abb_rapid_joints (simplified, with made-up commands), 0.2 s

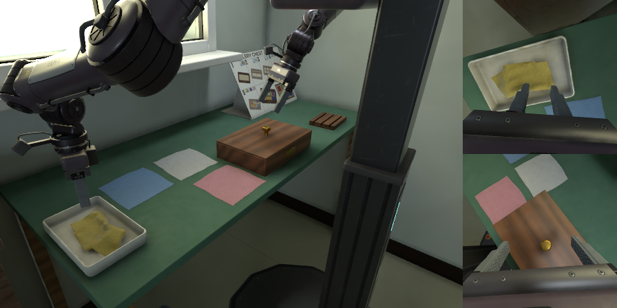R joints 11 80 -69 130 -16 -26 48, 274 -180 183, 27 38 -88, 82 -57 0, 110. L joints 11 41 -13 70 -73 -47 140, 414 408 87, -3 4 -100, 91 -40 -4, 37. Torso joints 889. Base. Camera -196 668 482, 53 -72 -45, -81 -59 0
T_ROB_R: MoveAbsJ [11.1,80.2,-69.2,130.1,-16.5,-26.0,48.2], v10, fine, tool0;
T_ROB_R: g_MoveTo 110.0;
T_ROB_L: MoveAbsJ [10.6,41.3,-13.4,69.8,-72.6,-47.1,140.0], v10, fine, tool0;
T_ROB_L: g_MoveTo 37.1;
Set_torso [889.4];
Set_base [0.0,0.0,0.0];

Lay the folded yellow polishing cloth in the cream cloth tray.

T_ROB_L: MoveAbsJ [10.7,39.8,-10.7,68.6,-72.3,-47.9,146.4], v60, fine, tool0;
T_ROB_L: g_MoveTo 40.1;
Set_base [-0.1,0.0,0.0];
